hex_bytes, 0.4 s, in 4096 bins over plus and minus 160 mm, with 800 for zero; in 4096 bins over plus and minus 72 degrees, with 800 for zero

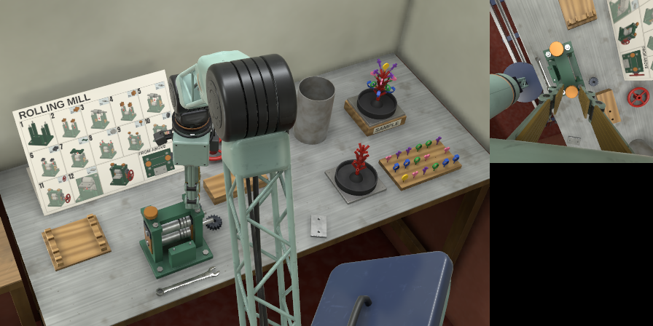R -68 1411 1169, 0 100 0, 1 0 100, 42. Base. Camera 1611, 3 74 67, 100 -4 0

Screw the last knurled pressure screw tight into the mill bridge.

8008008007F880742EC25800800800
